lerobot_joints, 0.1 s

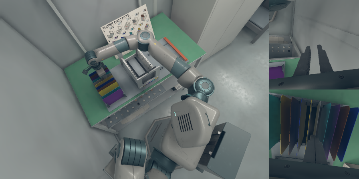R joints 97 19 -90 77 -84 93 -7, 692 -76 1013, 0 0 -100, 91 -42 0, 0. L joints 12 141 52 136 -35 95 -124, 248 288 1303, 24 37 -90, 6 92 39, 20. Torso joints 685. Base. Camera 147 148 1948, 29 -25 -92, -83 -54 -12
{"right_j1.pos": 97.0, "right_j2.pos": 18.6, "right_j3.pos": -90.4, "right_j4.pos": 76.7, "right_j5.pos": -84.2, "right_j6.pos": 93.2, "right_j7.pos": -7.0, "right_grip.pos": 0, "left_j1.pos": 12.0, "left_j2.pos": 141.3, "left_j3.pos": 52.0, "left_j4.pos": 136.1, "left_j5.pos": -35.4, "left_j6.pos": 95.5, "left_j7.pos": -123.5, "left_grip.pos": 16, "t1.pos": 685.4, "forward.pos": 0.0, "left.pos": 0.0, "turn_left.pos": 0.0}

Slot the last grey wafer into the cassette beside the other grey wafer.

{"right_j1.pos": 100.7, "right_j2.pos": 18.1, "right_j3.pos": -89.9, "right_j4.pos": 75.2, "right_j5.pos": -81.3, "right_j6.pos": 95.8, "right_j7.pos": -7.7, "right_grip.pos": 0, "left_j1.pos": 12.1, "left_j2.pos": 141.2, "left_j3.pos": 52.0, "left_j4.pos": 136.3, "left_j5.pos": -35.4, "left_j6.pos": 95.4, "left_j7.pos": -123.5, "left_grip.pos": 16, "t1.pos": 685.9, "forward.pos": 0.1, "left.pos": 0.1, "turn_left.pos": 0.0}
